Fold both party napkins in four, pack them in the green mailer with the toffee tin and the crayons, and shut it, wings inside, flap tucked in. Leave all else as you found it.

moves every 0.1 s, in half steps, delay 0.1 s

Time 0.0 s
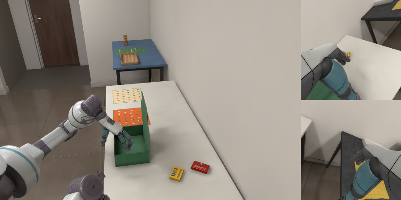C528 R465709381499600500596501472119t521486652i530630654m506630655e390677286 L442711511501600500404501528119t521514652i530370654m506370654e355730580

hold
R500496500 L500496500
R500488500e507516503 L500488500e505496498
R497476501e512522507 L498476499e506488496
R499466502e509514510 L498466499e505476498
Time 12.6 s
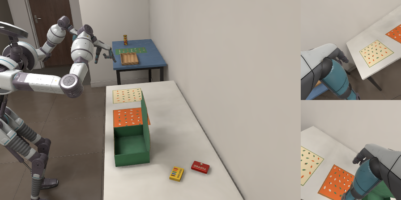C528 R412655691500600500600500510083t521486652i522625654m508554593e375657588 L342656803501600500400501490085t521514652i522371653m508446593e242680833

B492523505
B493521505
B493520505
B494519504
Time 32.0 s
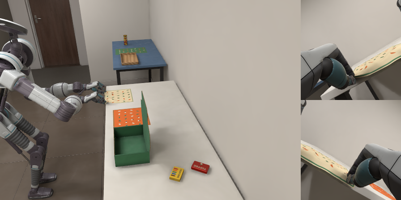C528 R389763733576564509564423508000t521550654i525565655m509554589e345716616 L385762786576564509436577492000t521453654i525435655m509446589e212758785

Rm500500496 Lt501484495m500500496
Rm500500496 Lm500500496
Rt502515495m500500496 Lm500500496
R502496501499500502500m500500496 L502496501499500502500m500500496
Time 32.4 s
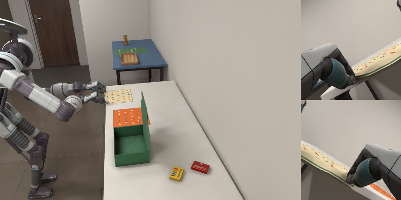C528 R389763733576564509564423508000t521551654i525565655m509554584e345716616 L385762786576564509436577492000t522453654i526435655m509446584e212758785

R513472501500500511500m500500497 L514472501498500510500m500500496
R527448502498500521500m500501497e522462487 L529446503496500520500m500499497
R541434506497500529500e531446487 L542432504497500529500m500499498
R546434508497500535500m500502498e532444489 L546436503496502537500m500499498
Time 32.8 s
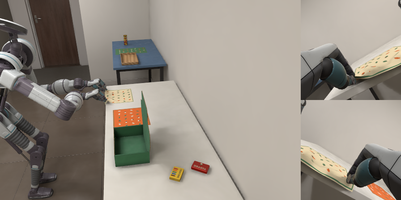C528 R393756734569571508571430508000t521551654i525565655m509554580e347713614 L388755787570571508429570491000t522453654i526435655m509445580e217755794

R553434506496500542500m500501499e532442491 L552436505494502543500e624438605
R554438504496500543500e529442497 L552440505494500543500e630456558
R533460503497500529500 L534460501497502529500e588478522
R510486502t500501499i500501500m500500501 L512486498499502513500
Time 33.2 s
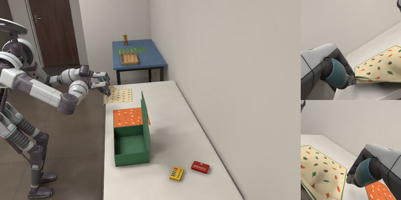C528 R403744735547588506588453510000t521551654i525565655m509556578e354701613 L398743788547588506413548489000t522453654i526435655m509444578e241745814

Rt500500499m500499506
Rm500499510
R500498500i500502500m500499510
Rt501502499m500500507 L502500501
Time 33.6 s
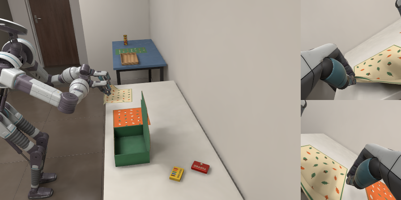C528 R403744735545589506588455510000t520548654i525564655m509554586e355699613 L398742788545589505411545489000t522453654i526435655m509444578e246744815

Rm500500505
L500498500
Rt500504499i500502501 L500498500
hold
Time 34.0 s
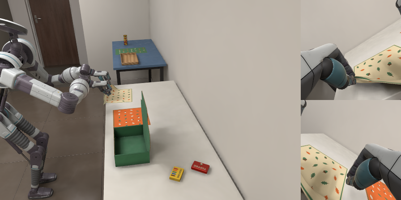C528 R403744735545589506588455510000t521547654i525563655m509554592e355699613 L398742788545589505411545489000t522453654i526435655m509444578e246744815

Ri500501500
Rt501506499i501497499m500500498
R480500496500500494500t501502499i500499499
R447500494502500484500t500490500i498511501m500500499
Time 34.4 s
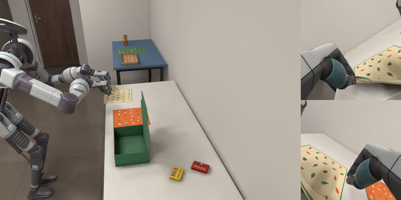C528 R403744735546589506588454510000t521550653i526566655m509554591e355699613 L398742788545589505412545489000t522453654i526435655m509444578e246744815

R419504492503500475500t500476500i497524500m500500502e484528496
R413510491502500473500t501475500i497526499e485530500
R421522492502500473500t500481500i498519499e483536506
R431538496501500475500e480542512
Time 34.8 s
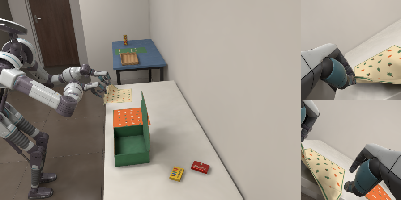C528 R390744733558581507581442509018t521531653i523586656m509554592e352704612 L398742788545589505412545489000t522453654i526435655m509444578e246743815

R441548498501500477500e479542515
R447554498501500477500i499500500e478542517
R460544497502500484500e481534514
R478522500501500492500
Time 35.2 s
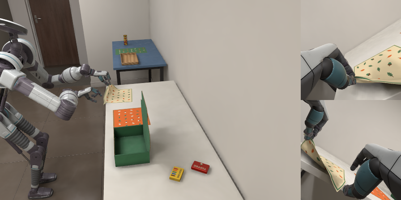C528 R376754732572568509568427508032t521522653i522594655m509554593e347713615 L398742788545589505411545489000t522453654i526435655m509444578e246744815

Ri500499500
hold
hold
R513518510501500498500t501498500i500503500
R523536522501500496500t501496500i500505500
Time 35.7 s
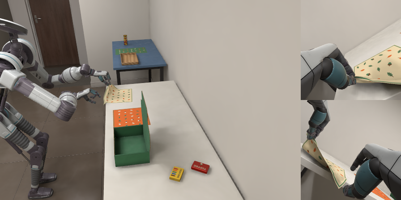C528 R375755732574567509567426508031t521522653i521593655m509554593e346715616 L398742788545589505412545489000t522453654i526435655m509444578e246744815

R529544529500500496500e496514531
R529538529500500496500t500497500e500508532
R533530524e501504524
R538520519e502500516
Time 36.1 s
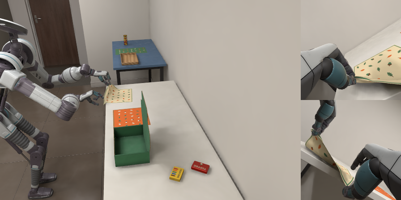C528 R380762737576565509564424508037t522519653i521598655m509554593e345717621 L398742788545589506412545489000t522453654i526435655m509444578e246744815

R542508513e504494510
R542502508t500502500i500498500e507490505
R540492503t500504500i500497500e509486499
R536480497t500508499i500493499m500500497e512482492
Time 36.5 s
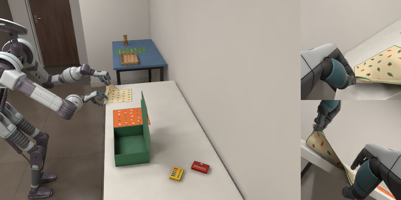C528 R389765741576565509564424508038t522518653i521598655m509554593e346717624 L398742788545589506412545489000t522453654i526435655m509444578e246743815

R521474491t500503500i500498500m500500501e510484487
R503478488i500498500m500500501e506488485
R493482491t500504500i501495500m500500499e504492489
R491484494t500502500i500497500m500500501
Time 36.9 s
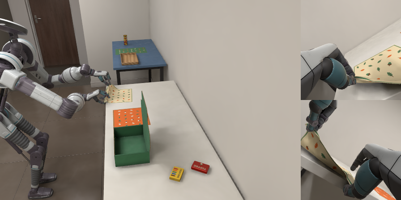C528 R393761739576565509564424508031t522523653i521594655m509554593e348714622 L398742788545589505412545489000t522453654i526435655m509444578e246744815

R493488497t500504500i501495500
R494492498m500500501
R496496499t500506499i501493499m500500497
Rt500501500i500499500m499500500
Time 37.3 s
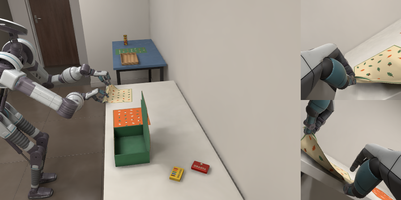C528 R392759739576565509564424508025t522527653i522589655m509554593e348713621 L398742788545589505412545489000t522453654i526435655m509444578e246744815

Rm500500501
hold
hold
hold
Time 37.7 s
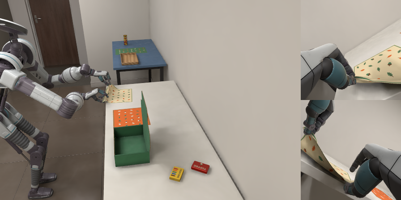C528 R392758738576565509564424508023t522528653i523588655m509554593e348713621 L398742788545589505412545489000t522453654i526435655m509444578e246744815

R497500501
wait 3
Rt500503500i500497500
R499502497m500500499
R498504499t500501500i500499500m499500500
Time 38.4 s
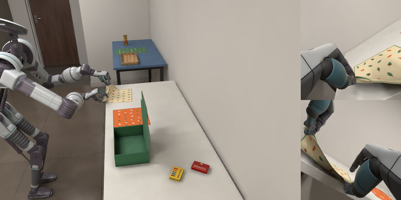C528 R391758739576565509564424508021t522529653i523587655m509554593e348713621 L398742788545589505412545489000t522453654i526435655m509444578e246744815

R498504499t500503500i500497500
R498504499t499504500i500495500
R498504499t499506500
R496506499t500504500i501495500m501500500
